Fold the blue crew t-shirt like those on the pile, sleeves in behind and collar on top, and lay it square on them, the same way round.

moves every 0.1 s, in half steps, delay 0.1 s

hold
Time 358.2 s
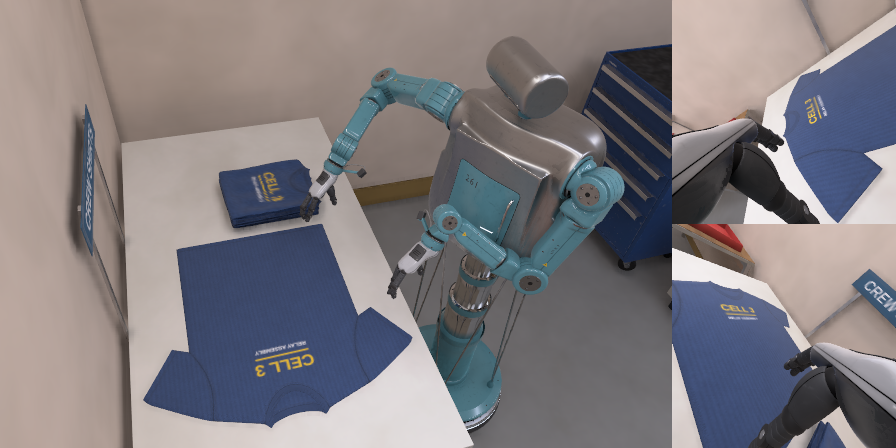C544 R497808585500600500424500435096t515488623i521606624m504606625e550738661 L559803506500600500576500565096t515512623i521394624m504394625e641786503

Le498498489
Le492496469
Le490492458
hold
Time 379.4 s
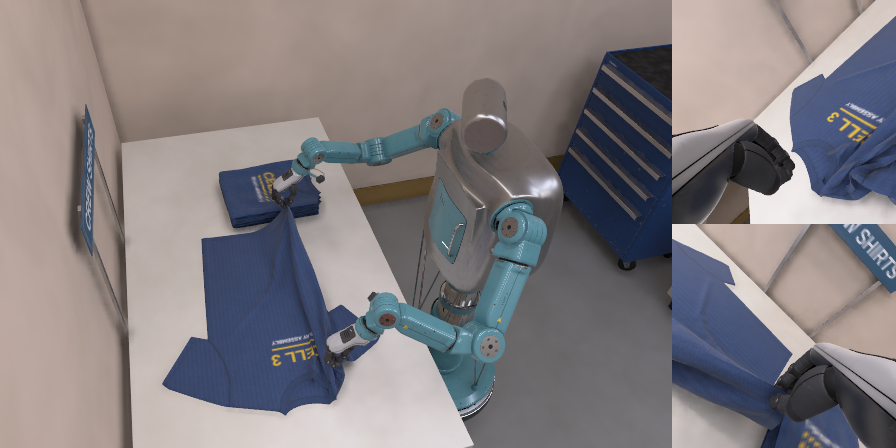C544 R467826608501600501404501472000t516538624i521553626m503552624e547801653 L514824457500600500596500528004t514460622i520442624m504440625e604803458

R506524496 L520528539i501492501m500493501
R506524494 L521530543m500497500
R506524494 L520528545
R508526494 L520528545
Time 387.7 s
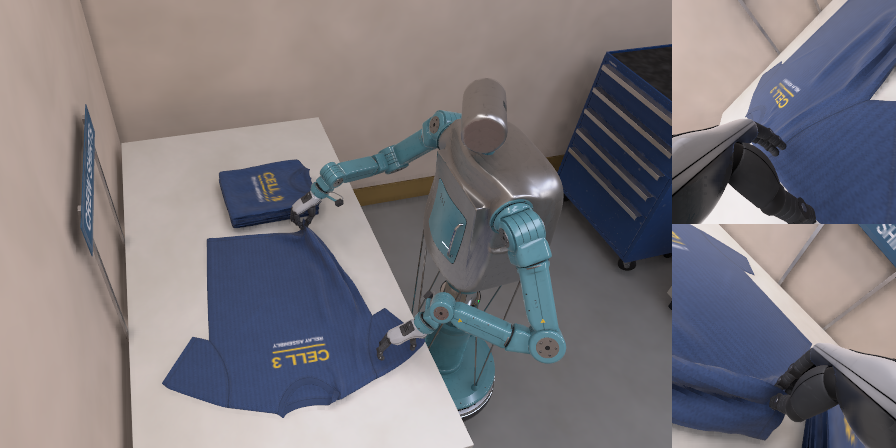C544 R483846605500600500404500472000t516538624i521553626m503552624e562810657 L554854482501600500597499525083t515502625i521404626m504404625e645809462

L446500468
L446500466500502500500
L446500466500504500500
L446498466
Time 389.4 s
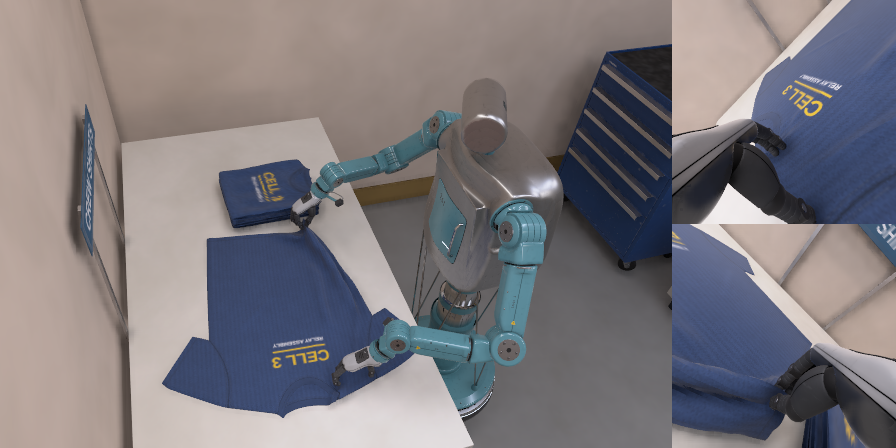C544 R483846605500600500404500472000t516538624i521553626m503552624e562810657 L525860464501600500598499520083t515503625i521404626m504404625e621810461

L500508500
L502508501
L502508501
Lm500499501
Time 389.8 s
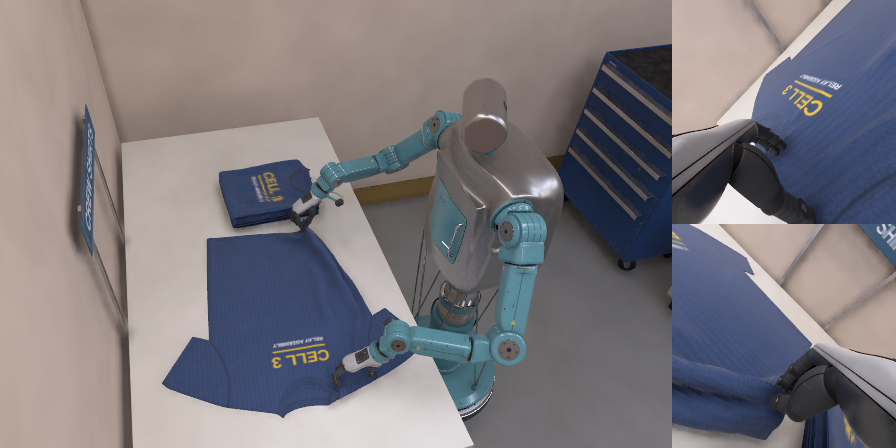C544 R483846605500600500404500472000t516538624i521553626m503552624e562810657 L525860464500600500598500520083t515503625i521404625m504404625e621810461

L502508501
hold
Lm501498501
Li500499500
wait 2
Lm500498500
Lt500497500i500503500m500502500
Lt500492500i500509500m500508500
Lt500499500i500501500m500501500
Lt501486501i500508501m500506500
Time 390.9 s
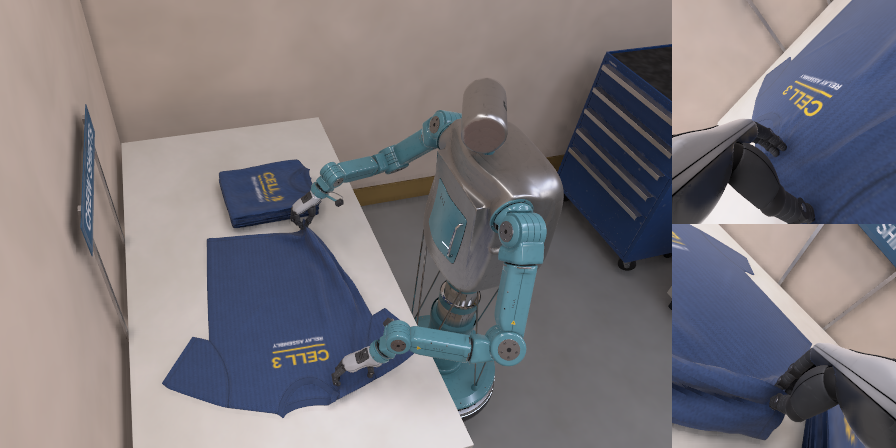C544 R483846605500600500404500472000t516538624i521553626m503552624e562810657 L525860464499600500598501520077t515499624i521408626m504407625e621810461

Lt501473499i499516500m500510500
Lt502466496i499522499m500513499
Lt502471495i499519498m500512499
Lt502479494i500519496m500515498
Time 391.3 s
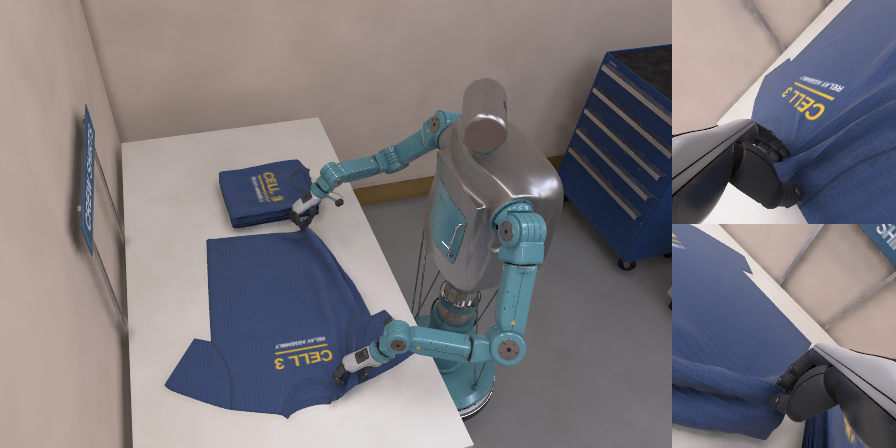C544 R483846605500600500404500472000t516538624i521553626m503552624e562810657 L525860464500600500598500520030t517468622i520425625m504420624e621810461

Lt500494498i500512497m500512499
Lt499503501i501506499m500508500
Lt499508503i500500501m500504501
Lt499507503
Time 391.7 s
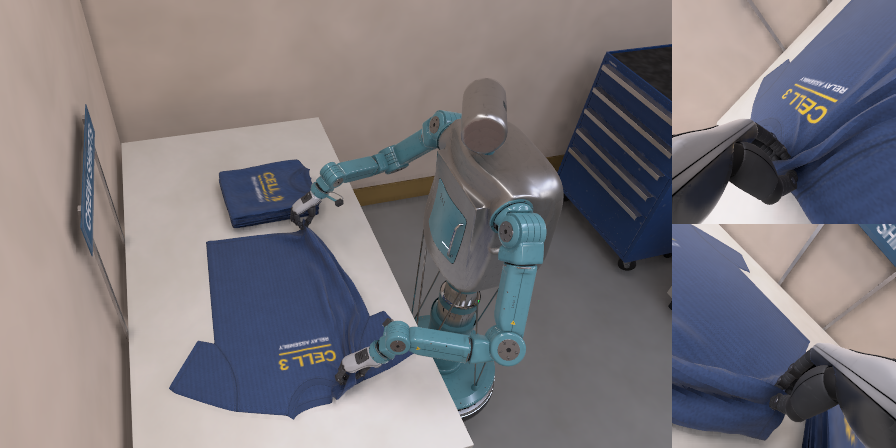C544 R483846605500600500404500472000t516538624i521553626m503552624e562810657 L525860464500600500598500520017t516465621i521435623m504430624e621810461

Lt499507502i500497501m500501501
Lt499510502i501493502m500497501
Lt499512502i501491502m500496501
Lt500511501i500492501m500496501
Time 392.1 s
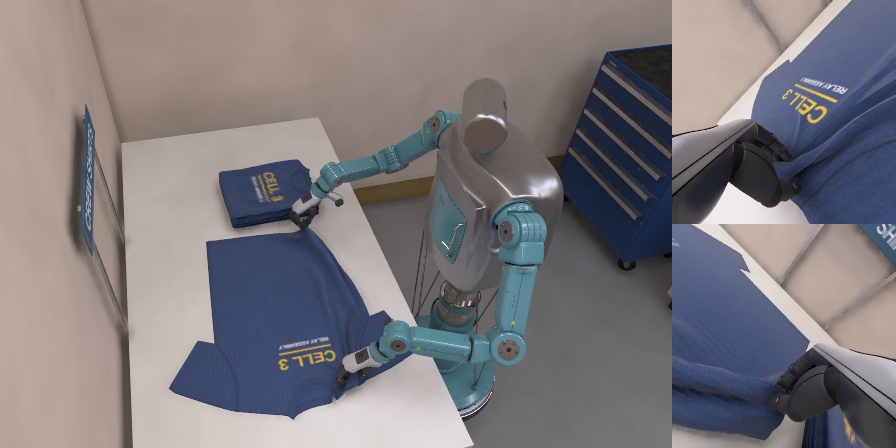C544 R483846605500600500404500472000t516538624i521553626m503552624e562810657 L525860464500600500598500520030t515474624i521431625m504428625e621810461

Lt500509501i500493501m500497501
Lt501507500i500494500
Li500495500m500498500
Li500496500
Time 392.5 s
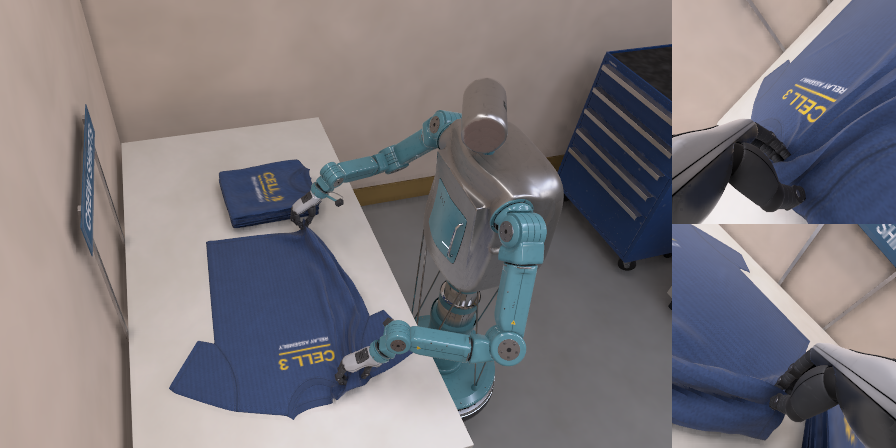C544 R483846605500600500404500472000t516538624i521553626m503552624e562810657 L525860464500600500598500520042t515483624i521425625m504426625e621810461

hold
Lt500496500i500501500m500501500
Lt501488499i500506500m500504500
Lt501481497i500511498m500506499
Lt501482496i500511498m500507499
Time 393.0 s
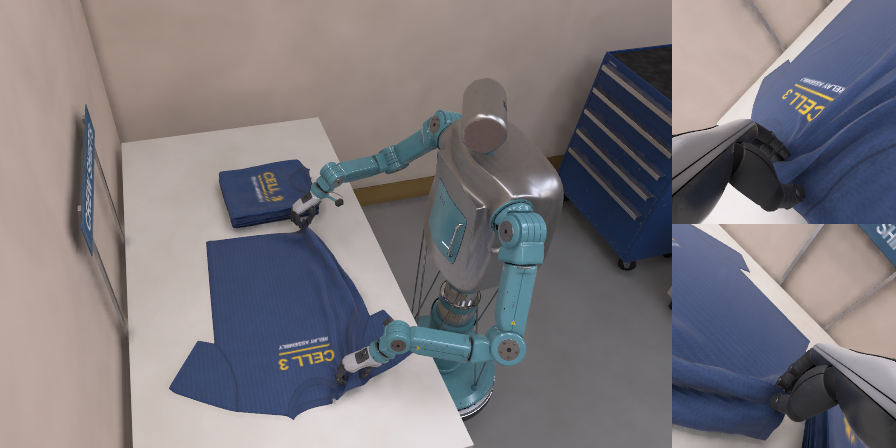C544 R483846605500600500404500472000t516538624i521553626m503552624e562810657 L525860464500600500598500520029t516473623i521430625m504427625e621810461

Lt500492498i500506499
Lt500502501i500501501m500503500
Lt499506502i500498501m500502501
Lt500496500i500504500m500505500
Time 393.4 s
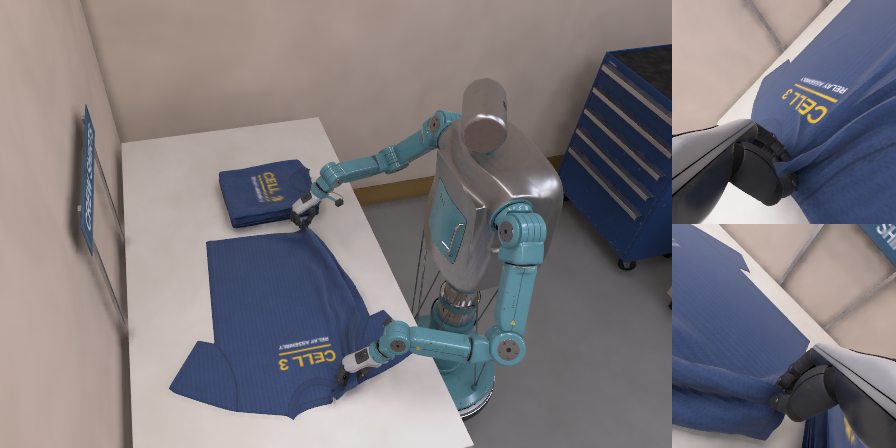C544 R483846605500600500404500472000t516538624i521553626m503552624e562810657 L525860464500600500598500520020t516467622i521435624m504431624e621810461

L504508501t502483495i500512497m500509498
L504510501t503477491i500516495m501512497
Lt502481492i500514495m501511497
Lt501485494
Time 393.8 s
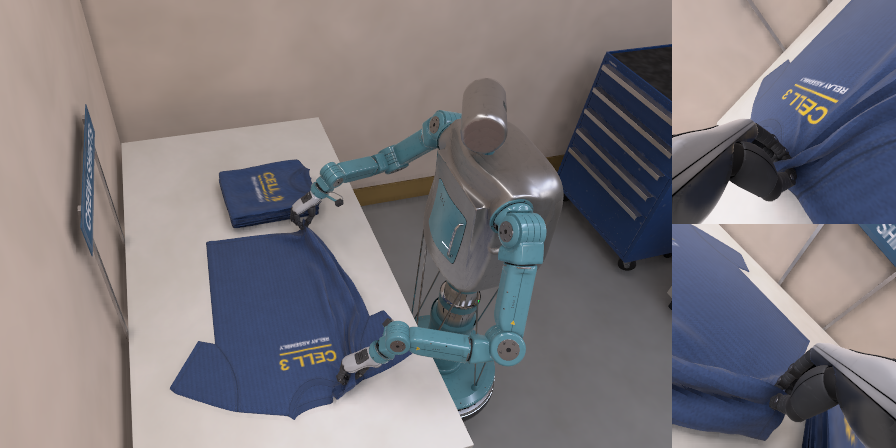C544 R483846605500600500404500472000t516538624i521553626m503552624e562810657 L525860464500600500598500520004t517458620i521441623m505438623e621810461

Lt501487495i499511497
Lt500490496i499509497m500507499
L503510503t500493498i499507499m500506500
Lt499497500i500504500m500504500
Lt499500501i500502500
L506512502t499500501i500501500m500503500
Lt499501500
Lt499502500i500499500m500502500
Lt500499500i500501500m500503500
L506510502t501489497i500507498m500506499
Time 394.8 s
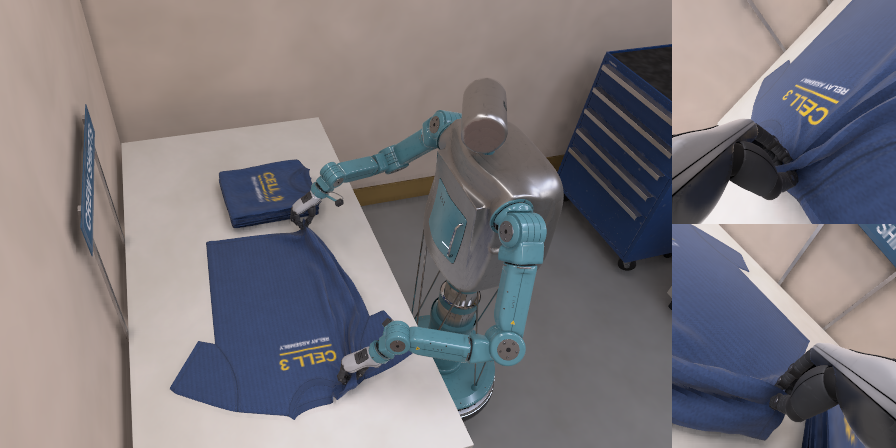C544 R483846605500600500404500472000t516538624i521553626m503552624e562810657 L525860464499600500598501520006t516462623i521442624m504439625e621810461

Lt502479491i499514495m500509497
Lt503476488i499516493m500511495
Lt502476489i499516493m500511496
Lm501511496
Li499517493
Lt503475488m501511496
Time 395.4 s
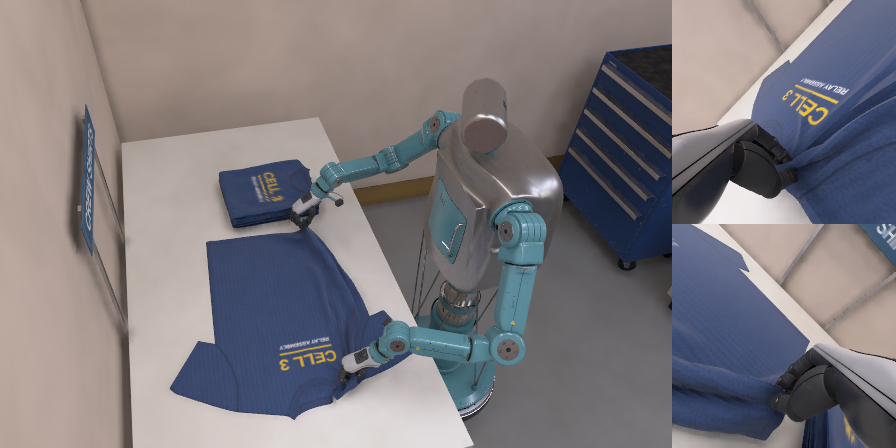C544 R483846605500600500404500472000t516538624i521553626m503552624e562810657 L525860464499600500598501520002t516460623i520443624m504441625e621810461

hold
L506508502
Li501518492
Lm501511495
Lt504475488
hold
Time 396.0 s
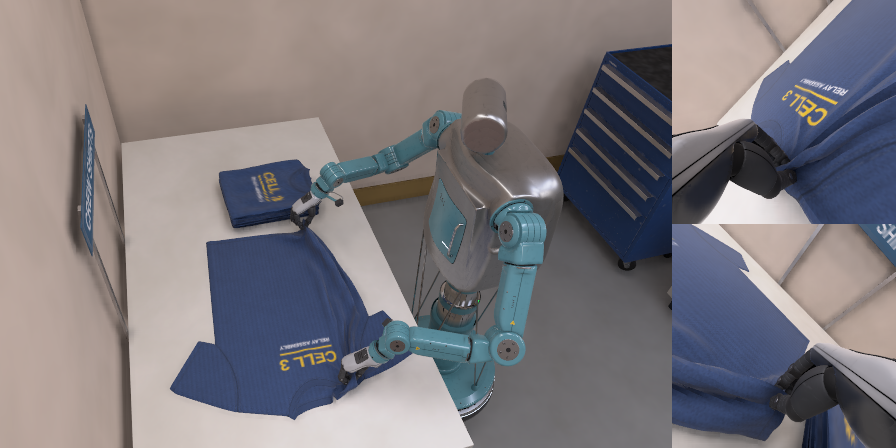C544 R483846605500600500404500472000t516538624i521553626m503552624e562810657 L525860464500600500598500520002t514460623i517443624m505442624e621810461

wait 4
R498496499 L506502500
R499490497 L505494498501498498500
R497486497 L504484495501496498500
R497484497 L501476496501496498500
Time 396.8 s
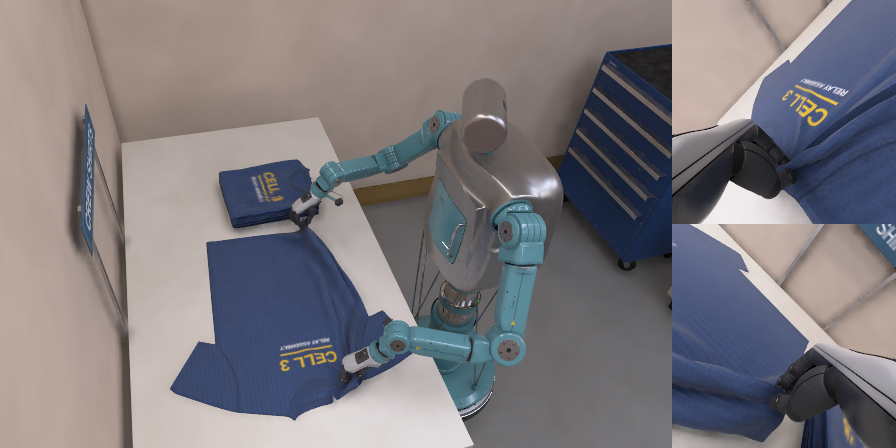C544 R482845604500600500404500472000t516538624i521553626m503552624e561810656 L525859463500600500598500521002t514460623i517443624m505442625e621810460

R495482496 L501472496501494498500
R495480496 L500468494501494498500
R495478496 L501464492500494500500
R495478496 L500464494500494500500
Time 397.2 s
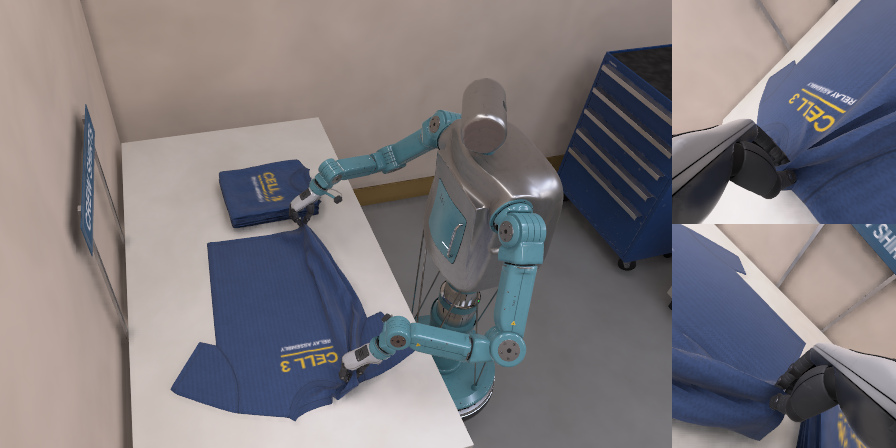C544 R481841603500600500404500472000t516538624i521553626m503552624e559809656 L525852462501600500597499524002t513460623i516443624m505442625e620808459

R495478496 L498464493500494500500m500511495
R493478495 L496462492501494498500
R493478495 L496460494
R493478495 L495460496m500513494
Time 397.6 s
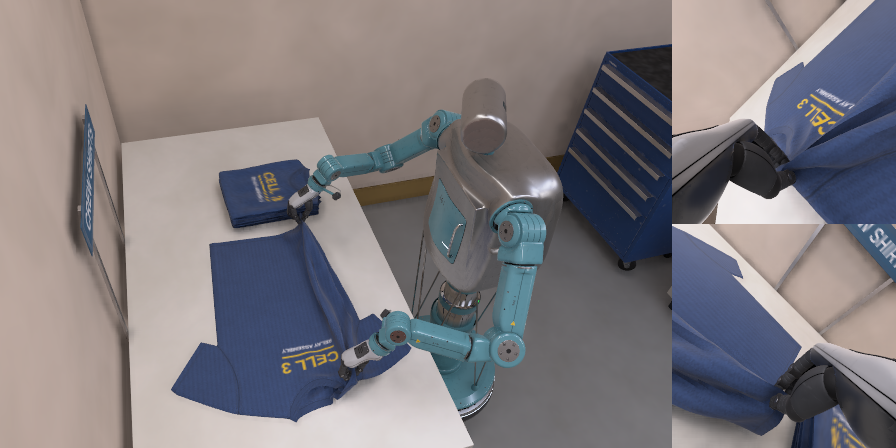C544 R480836602500600500404500472000t516538624i521553626m503552624e556808655 L524846460501600501596499528003t513459623i516443624m504440626e618807458

R495480496 L493458495t506475488
R494478498 L491454495i503519492
R494478500 L491452495t506475488
R494478500 L491450495
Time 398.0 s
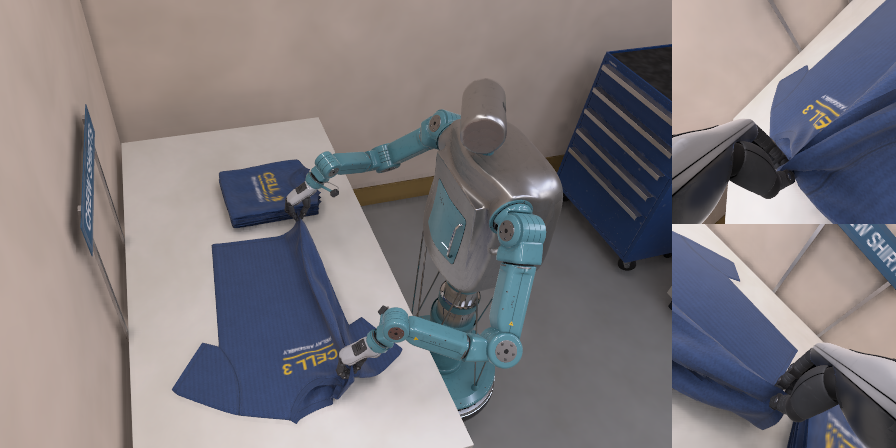C544 R478832601500600500404500472000t516538624i521553626m503552624e554806654 L522840458502600501596498528002t512459622i516443624m503440627e616805456

R494478498 L491452497
R494478498 L489450496
R494478498 L491446497t506476488i504522491
R496480501 L491444497
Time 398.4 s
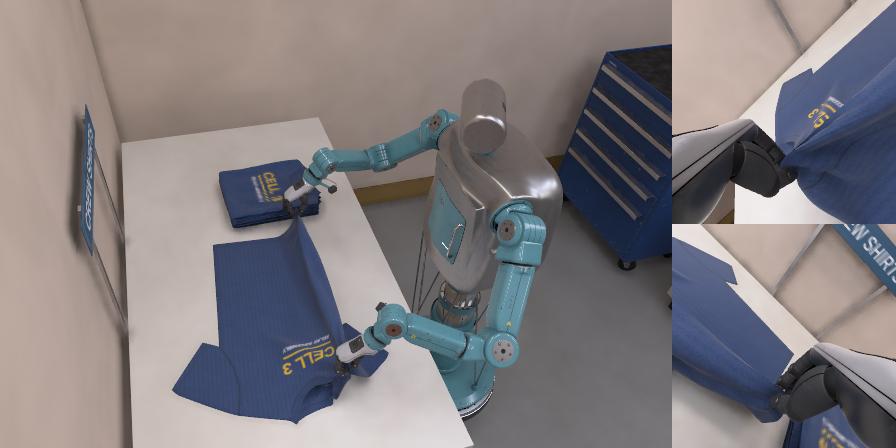C544 R476827600500600500404500472000t516538624i521553626m503552624e551805652 L520834457502600501596497528000t514456622i516440626m503444625e612803455

R496482501 L491448497
R496482501 L491450497m501510495
R496486499 L492464497
R498488499 L492466497
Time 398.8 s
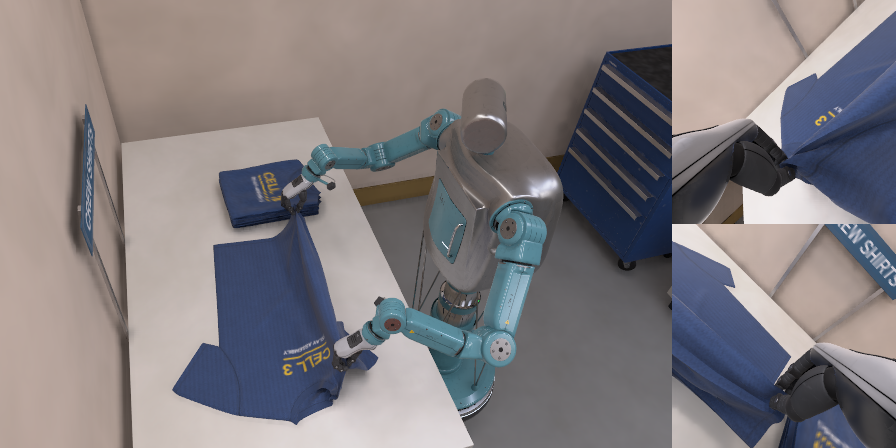C544 R475824600500600500404500472000t516538624i521553626m503552624e549804651 L518828456503600501596497528000t515456622i516441626m503446624e610801454

L496470501
L497464501
L499466504i504524490m501505498
Lt503480490
